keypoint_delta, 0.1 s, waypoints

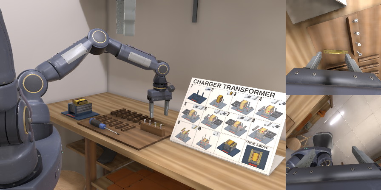R -39 12 614, 0 100 0, 20 0 -98, 110. L 90 418 1286, 0 100 0, -89 0 -46, 70. Base. Camera 493, 1 25 97, 100 -3 0

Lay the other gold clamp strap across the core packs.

R499500500500500501500500501 L486500508500501498498501502 B500500500
